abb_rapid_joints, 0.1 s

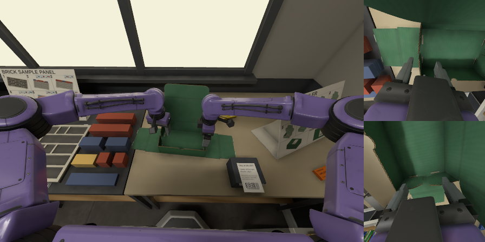R joints 111 30 60 101 -54 -81 2, 492 -103 887, 3 -1 -100, 100 -8 3, 90. L joints 108 34 65 101 -54 -85 73, 504 112 902, 4 -3 -100, -23 -97 2, 57. Torso joints 714. Base. Head 2 50. Camera 125 2 1426, 65 2 -76, 3 -100 0
T_ROB_R: MoveAbsJ [110.7,30.4,60.3,101.4,-53.9,-81.0,1.8], vmax, fine, tool0;
T_ROB_R: g_MoveTo 90.2;
T_ROB_L: MoveAbsJ [108.1,34.4,65.5,100.6,-54.3,-84.5,72.6], vmax, fine, tool0;
T_ROB_L: g_MoveTo 56.5;
Set_torso [713.7];
Set_base [0.0,0.0,0.0];
Set_head [1.7,49.7];

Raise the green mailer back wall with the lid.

T_ROB_R: MoveAbsJ [109.8,30.3,59.8,101.7,-55.8,-79.4,2.3], vmax, fine, tool0;
T_ROB_R: g_MoveTo 90.7;
T_ROB_L: MoveAbsJ [109.1,33.9,63.1,98.7,-53.3,-84.2,78.8], vmax, fine, tool0;
Set_torso [712.9];
